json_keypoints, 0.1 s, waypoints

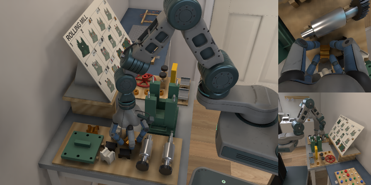R 467 218 22, -9 9 -99, 84 54 -3, 46, tips 0 -32 158, 33 0 157, 0 33 158, -33 0 157. Base. Camera 156 875 849, 30 -71 -63, -92 -39 0
{"arm": {"points": [477.8, 208.0, 141.1, 438.9, 200.7, 23.1, 494.5, 236.1, 21.0], "thumb": [0.0, -31.6, 157.8], "index": [33.4, 0.0, 157.5], "middle": [0.0, 33.4, 157.5], "ring": [-32.9, 0.0, 157.4]}, "base": [0.0, 0.0, 0.000]}

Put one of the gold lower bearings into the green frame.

{"arm": {"points": [477.6, 207.6, 141.1, 440.2, 201.0, 23.0, 493.1, 235.3, 21.1], "thumb": [0.0, -29.2, 157.5], "index": [32.7, 0.0, 157.0], "middle": [0.0, 32.2, 157.1], "ring": [-28.1, 0.0, 157.4]}, "base": [0.0, 0.0, -0.001]}
